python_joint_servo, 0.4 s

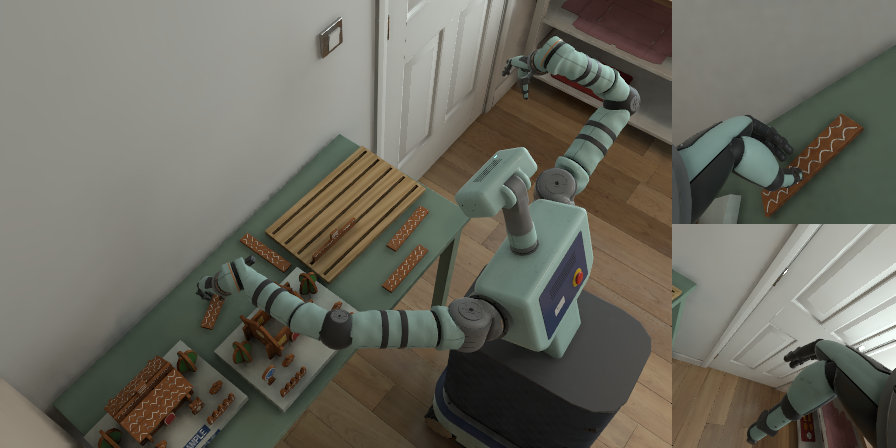R joints 112 122 -36 118 157 -142 111, 379 -411 295, 0 0 -100, 87 -50 0, 81, tips 13 -10 103, 18 89 104, 3 90 105. L joints 109 71 -92 50 107 -60 44, 757 468 36, 0 0 -100, -94 -34 0, 20, tips 13 -23 105, 18 -56 106, 3 -56 105. Torso joints 80. Base. Camera -49 936 1647, 35 -43 -83, -81 -58 -4
right.servo_j([1.947, 2.137, -0.626, 2.065, 2.741, -2.470, 1.946])
right.gripper.move(0.081)
right.move_thumb(0.013, -0.010, 0.103)
right.move_index(0.018, 0.089, 0.104)
right.move_middle(0.003, 0.090, 0.105)
left.servo_j([1.898, 1.234, -1.610, 0.878, 1.874, -1.051, 0.775])
left.gripper.move(0.020)
left.move_thumb(0.013, -0.023, 0.105)
left.move_index(0.018, -0.056, 0.106)
left.move_middle(0.003, -0.056, 0.105)
torso.move(0.080)
base.move(0.000, 0.000, 0.000)

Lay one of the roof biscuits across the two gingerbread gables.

left.servo_j([1.880, 1.231, -1.611, 0.882, 1.861, -1.028, 0.780])
left.move_thumb(0.013, -0.022, 0.105)
left.move_index(0.018, -0.057, 0.106)
left.move_middle(0.003, -0.055, 0.105)
